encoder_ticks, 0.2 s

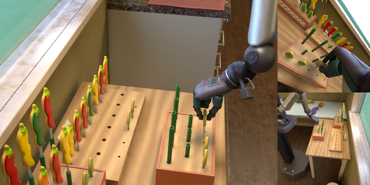R joints -25 44 33 123 73 -49 -49, 367 277 188, 2 -12 -99, 98 18 0, 0, tips 15 37 125, 16 56 126, 6 44 68, -10 41 61, -22 40 55. Torso joints 820. Base. Camera 250 1181 863, 28 -78 -56, -94 -34 2
1759,2552,2418,3450,2882,1490,1491,0,15,37,125,16,56,126,6,44,68,-10,41,61,-22,40,55,820,0,0,2048

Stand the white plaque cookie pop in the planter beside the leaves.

1750,2570,2414,3456,2861,1478,1520,0,16,42,123,16,52,124,6,44,69,-10,41,60,-21,40,55,820,0,0,2048
